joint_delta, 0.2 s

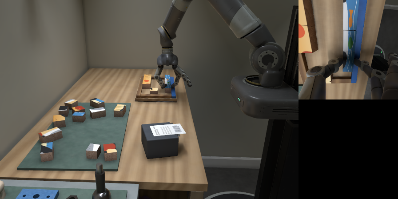R joints 14 38 -37 108 13 55 99, 426 -357 59, -5 1 -100, -100 0 5, 30, tips 0 -28 176, 30 116 164, 0 26 178, -30 116 164. Torso joints 765. Base. Camera 457 1046 527, 5 -93 -37, -100 -5 0

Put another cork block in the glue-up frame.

R501501501500501499500502t500498500i500500500m500501500r500500500 B500500500
